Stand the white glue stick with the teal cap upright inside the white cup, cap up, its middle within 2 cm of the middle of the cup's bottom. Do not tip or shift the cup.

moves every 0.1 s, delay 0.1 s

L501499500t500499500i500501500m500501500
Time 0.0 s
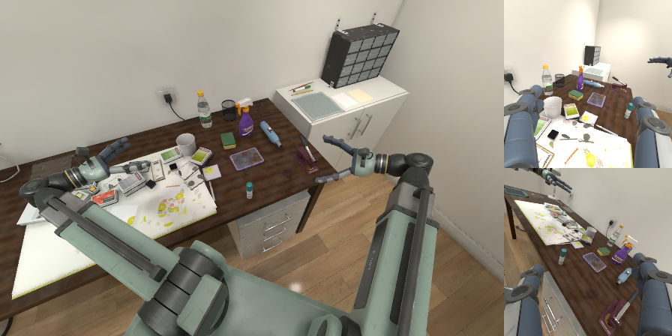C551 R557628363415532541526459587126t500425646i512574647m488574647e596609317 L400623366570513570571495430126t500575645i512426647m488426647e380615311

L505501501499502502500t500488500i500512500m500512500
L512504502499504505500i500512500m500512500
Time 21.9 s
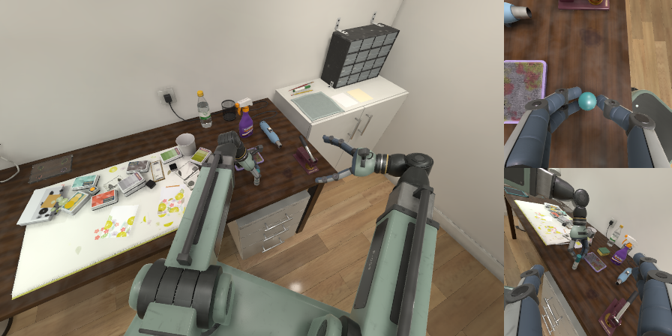C551 R557628363415532541526459587126t500425646i512574647m488574647e595609317 L502674387540590517538501407019t500519646i512484647m488483647e475618351

Lt500497499i500503499m500503499
Lt500495498m500504498
L500494500t500494498i500504498m500505498
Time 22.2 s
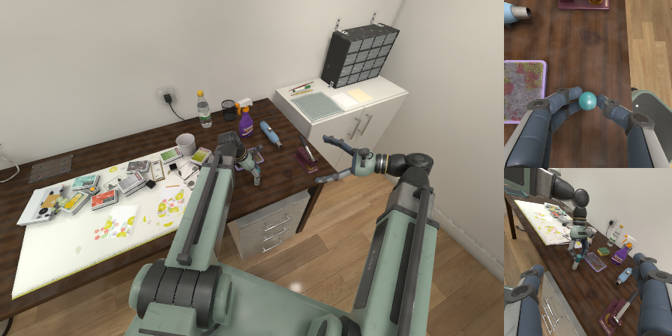C551 R557628363415532541526459587126t500425646i512574647m488574647e595609317 L502674387540590517538501407018t500519646i512484647m488483647e475618351

L500484500
L499468500500499500500
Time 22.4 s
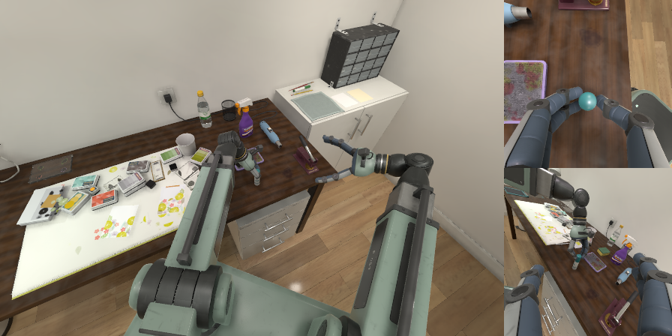C551 R557628363415532541526459587126t500425646i512574647m488574647e595609317 L502673387540590517538501407018t500519646i512484646m488483647e475617351

L498453501500496500500
L492444504500491500500
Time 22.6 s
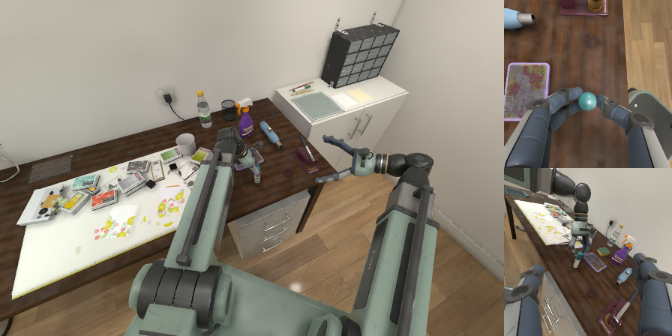C551 R557628363415532541526459587126t500425646i512574647m488574647e595609317 L502668387540590517538501408018t500519646i512484646m488483647e475615351

L484442509500485500500
L472448516499481500500
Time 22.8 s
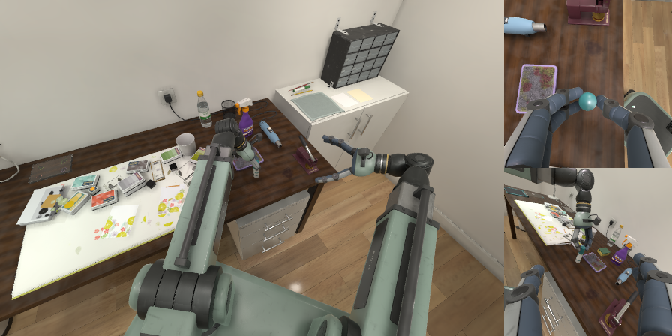C551 R557628363415532541526459587126t500425646i512574647m488574647e595609317 L500656388538590521546501411018t500519646i512484646m488483647e473604351

L461460522499479500500
L451474528500478500500
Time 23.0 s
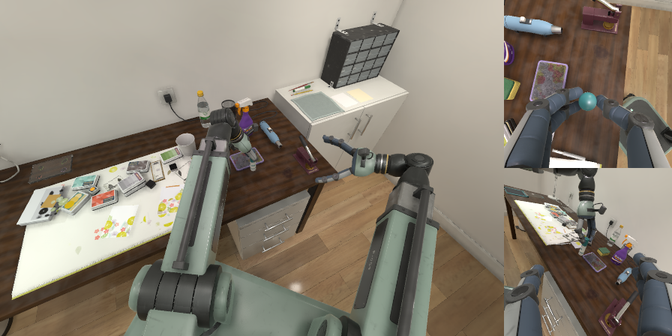C551 R557628363415532541526459587126t500425646i512574647m488574647e595609317 L496649390536590524554500416018t500519646i512484646m488483647e472600351

L447487531500478500500
L444495532500478500500
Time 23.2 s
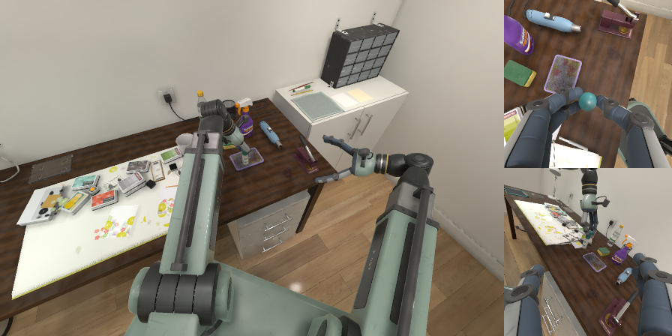C551 R557628363415532541526459587126t500425646i512574647m488574647e595609317 L487645395533590528565500424018t500519645i512484646m488483647e468596353

L444499533500478500500
L444501532500478500500
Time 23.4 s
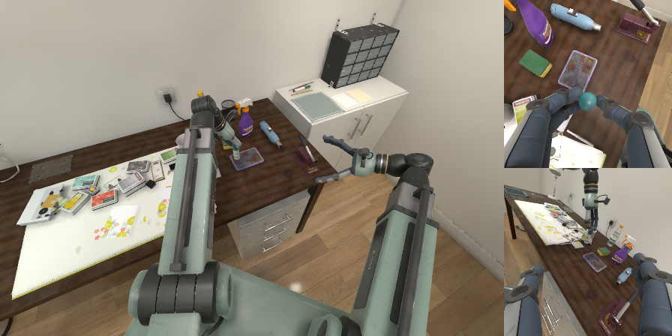C551 R557628363415532541526459587126t500425646i512574647m488574647e596609317 L477645401529590532574500433018t500519645i512484646m488483647e462595356

L444501533500477500500
L444502532500477501500
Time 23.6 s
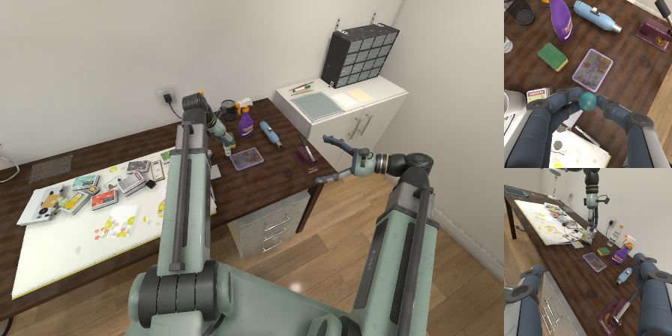C551 R557628363415532541526459587126t500425646i512574647m488574647e596609317 L468645407525590535582499443018t500519645i512484646m488483647e456595360

L444501533500478501500
L444502532500478501500
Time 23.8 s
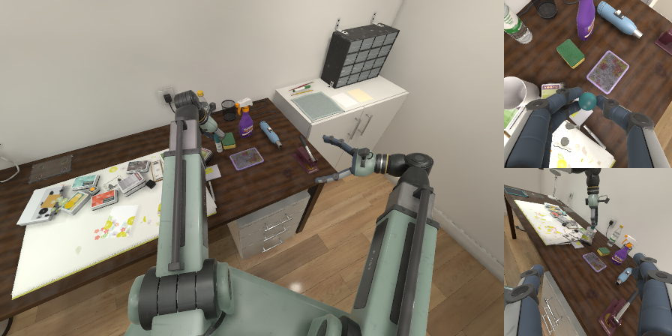C551 R557628363415532541526459587126t500425646i512574647m488574647e596609317 L458645413520590538589499455018t500519645i512484646m488483647e451595364

L444501533500478500500
L444501533500478500500
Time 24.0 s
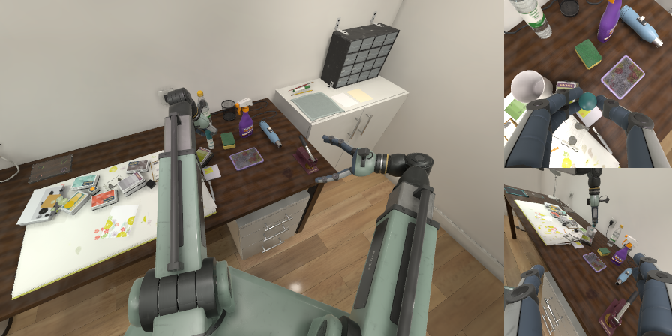C551 R557628363415532541526459587126t500425646i512574647m488574647e596609317 L446646420513590541595499470018t500519645i512484646m488483647e442595371

L444501533500478500500
L445501532500478501500
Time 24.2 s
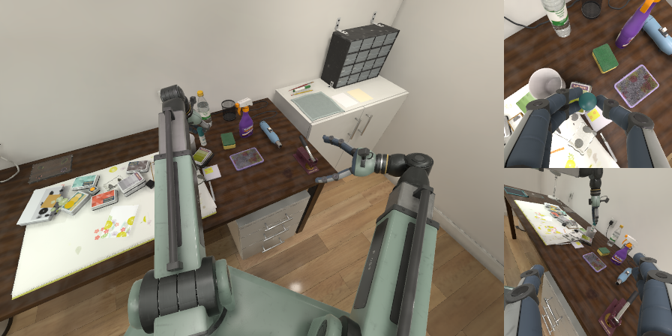C551 R557628363415532541526459587126t500425646i512574647m488574647e596609317 L438646424510590542598499479018t500519645i512484646m488483647e440595374

L447501531500478501500
L454500527500481501500
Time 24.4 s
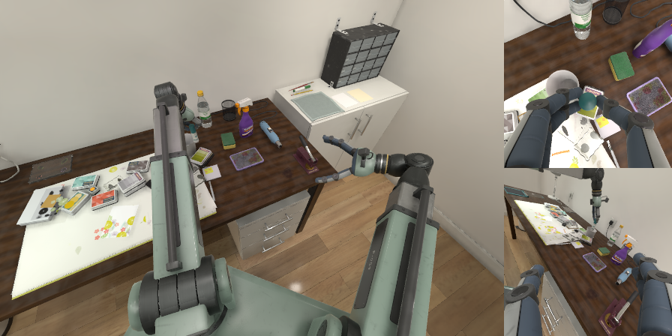C551 R557628363415532541526459587126t500425646i512574647m488574647e596609317 L426647432502591542600499496017t500519645i512484646m488483647e432595382

L463500521500485501500
L476500514500491500500
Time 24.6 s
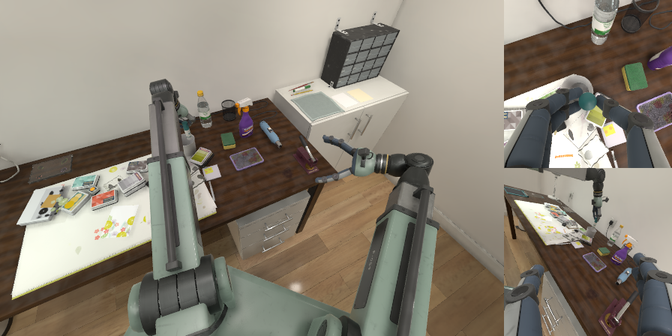C551 R557628363415532541526459587126t500425646i512574647m488574647e596609317 L419647436498591542600499506017t500519645i512484646m488483647e427595386

L488499507500495500500
hold
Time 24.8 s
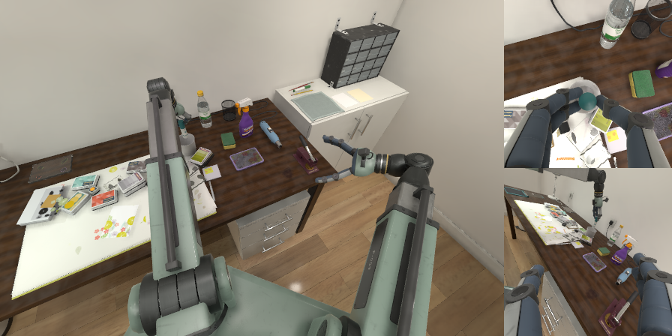C551 R557628363415532541526459587126t500425646i512574647m488574647e596609317 L416647438497591542600499510017t500519645i512484646m488483647e426595388

hold
L501499500501500501500
